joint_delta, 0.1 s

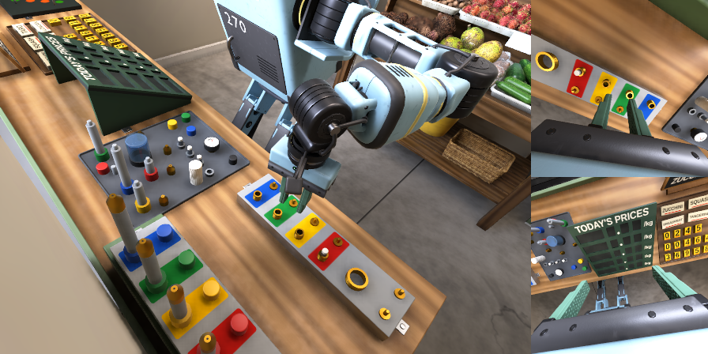R joints 139 38 -77 97 115 -114 67, 438 -193 374, 0 0 -100, 0 -100 0, 110. L joints 128 84 -102 107 91 -91 36, 414 493 123, 0 1 -100, 24 -97 -1, 28. Torso joints 432. Base. Camera 739 676 575, -53 -43 -73, -72 68 12

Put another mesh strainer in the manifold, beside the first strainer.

R499501500500500501500500 L516457477552516513674500 B500500500
